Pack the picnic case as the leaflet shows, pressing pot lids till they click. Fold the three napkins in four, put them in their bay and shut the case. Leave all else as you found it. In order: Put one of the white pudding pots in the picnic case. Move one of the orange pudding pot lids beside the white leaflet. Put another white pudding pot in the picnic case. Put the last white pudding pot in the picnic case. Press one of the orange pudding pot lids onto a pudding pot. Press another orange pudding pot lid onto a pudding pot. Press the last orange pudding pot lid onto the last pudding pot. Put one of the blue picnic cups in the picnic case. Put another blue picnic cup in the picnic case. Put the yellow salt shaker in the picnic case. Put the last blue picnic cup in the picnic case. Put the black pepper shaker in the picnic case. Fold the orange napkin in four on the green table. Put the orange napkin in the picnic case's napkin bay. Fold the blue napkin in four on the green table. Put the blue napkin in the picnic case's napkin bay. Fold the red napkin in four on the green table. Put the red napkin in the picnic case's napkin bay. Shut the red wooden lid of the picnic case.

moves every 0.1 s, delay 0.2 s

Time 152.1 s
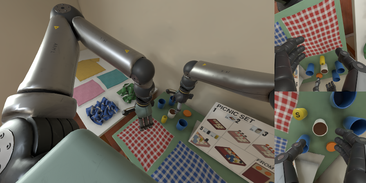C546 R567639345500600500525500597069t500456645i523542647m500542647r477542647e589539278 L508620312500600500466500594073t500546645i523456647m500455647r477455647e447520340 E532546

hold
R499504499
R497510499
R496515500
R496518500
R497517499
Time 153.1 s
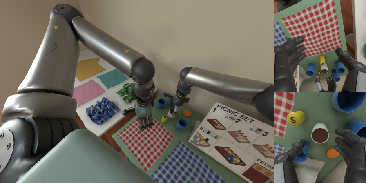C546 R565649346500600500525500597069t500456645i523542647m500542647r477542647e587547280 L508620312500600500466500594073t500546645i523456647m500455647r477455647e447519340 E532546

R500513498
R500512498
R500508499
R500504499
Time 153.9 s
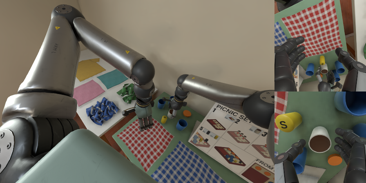C546 R565658346500600500525500597069t500456645i523542647m500542647r477542647e585552281 L508621312500600500466500594073t500546645i523456647m500455647r477455647e447520341 E532546

Rt500505500i500495500m500495500r500495500
Rt500505500i500495500m500495500r500495500
Rt500505500i500495500m500495500r500495500
Rt500505500i500495500m500495500r500495500
Rt500505500i500495500m500495500r500495500
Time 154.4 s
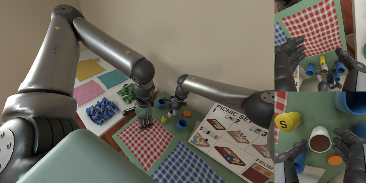C546 R565658345500600500525500597059t500460645i523537647m500537647r477538647e585552281 L508621312500600500466500594073t500546645i523456647m500455647r477455647e447520341 E532546

Rt500505500i500495500m500495500r500495500
Rt500505500i500495500m500495500r500495500
Rt500505500i500495500m500495500r500495500
Rt500501500i500495500m500499500r500495500
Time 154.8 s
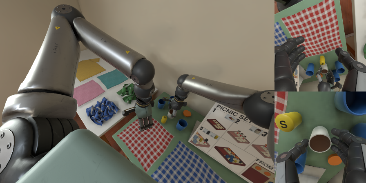C546 R565658345500600500525500597049t500465645i523532647m500532647r477532647e585552281 L508621312500600500466500594073t500546645i523456647m500455647r477455647e447520341 E532546

Rt500499500i500495500r500495500
Ri500495500r500495500
Ri500495500r500495500
Ri500495500r500495500
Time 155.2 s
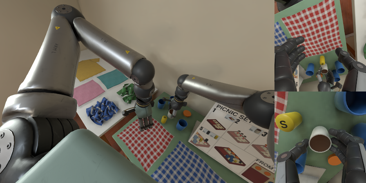C546 R565658345500600500525500597049t500465645i523526647m500532647r477526647e585552281 L508621312500600500466500594073t500546645i523456647m500455647r477455647e447520341 E532546

Ri500495500r500495500
Ri500495500r500495500
Ri500495500r500499500
Rt500502500i500499500r500499500
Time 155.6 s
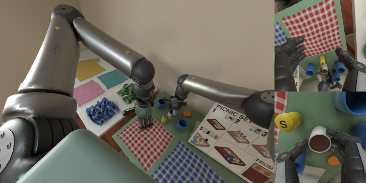C546 R565658346500600500525500597050t500464645i523520647m500532647r477522647e585552281 L508621312500600500466500594073t500546645i523456647m500455647r477455647e447520341 E532546

Rt500507499i500498499m500497499r500497499
Rt500512498i500496498m500494499r500494498
Rt500515497i500494498m500493499r500493498
Rr500493498
Rt500514497i500493498m500493499r500492498
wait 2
R500492498
R500485498
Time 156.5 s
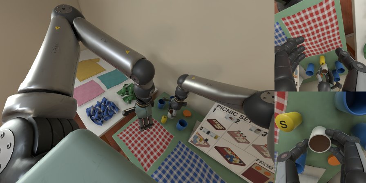C546 R565658345500600500525500597046t500466645i523520646m500530646r477521647e585552281 L508621312500600500466500594073t500546645i523456647m500455647r477455647e447520341 E532546

R500478499
R500473499
R500471498
R500471498e501481497
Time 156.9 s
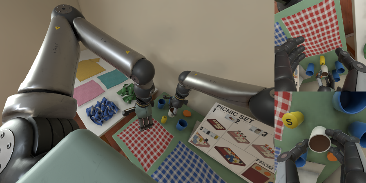C546 R565650345500600500525500597046t500466645i523520646m500530646r477521647e587547280 L508621312500600500466500594073t500546645i523456647m500455647r477455647e447520341 E532546

R501472496500499500500e500480497
R501472494500497500500
R502475487500493500500
R503481480500490500500
